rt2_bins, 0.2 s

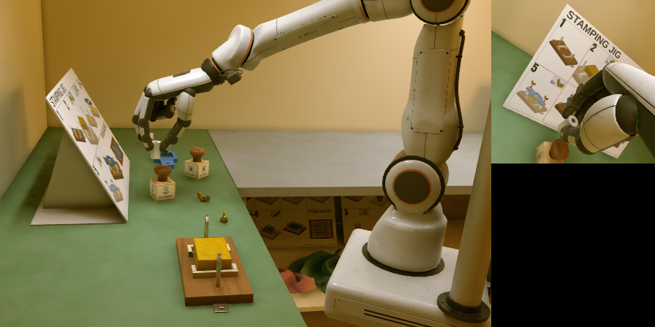R 622 73 144, 20 8 -98, 88 43 22, 11, tips 22 50 176, 33 82 178, 8 82 178, -15 61 79, -31 60 72. Base. Camera 39 1063 467, 33 -89 -30, -93 -37 7

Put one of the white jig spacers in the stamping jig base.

0 103 155 128 127 132 130 254 128 128 128 128 128 128 128 128 128 128 128 128 128 128 128 128 128 128
